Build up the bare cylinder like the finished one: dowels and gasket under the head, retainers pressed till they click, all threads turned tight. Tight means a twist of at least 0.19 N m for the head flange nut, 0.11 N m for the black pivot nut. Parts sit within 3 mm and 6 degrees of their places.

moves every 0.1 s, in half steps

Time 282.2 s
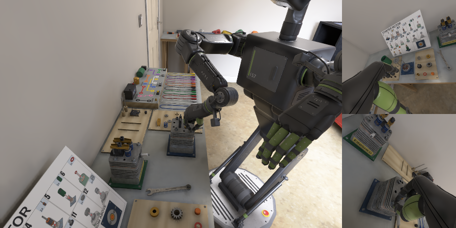C534 R527628415504597525402499522000t515536623i516560625m506542570r490541562l478539556e520552461 L565577334500600501591500542096t515512623i521394624m504394625r487393622l472396602e644575323

R504506504500418500500t500488502i499507501r500500502
R504500506500398500500t500496501m500500502l500500502
R506496508500390500500i499501500m500500502r500500502
R506498508498390500500t500501500r500500502e471484585
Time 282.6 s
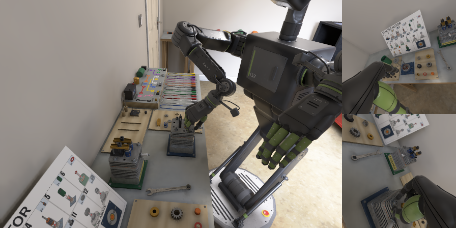C534 R528629415486597521414498449010t515529625i515564625m507543574r490541564l478539559e516546471 L565577334500600501591500542096t515512623i521394624m504394625r487393622l472396602e643575323

R504498506498390500500i500499500l501500501e471486601
R502498506500390500500r500500502
R502498508500392500500e489478602
R500500508498396498500e499470590
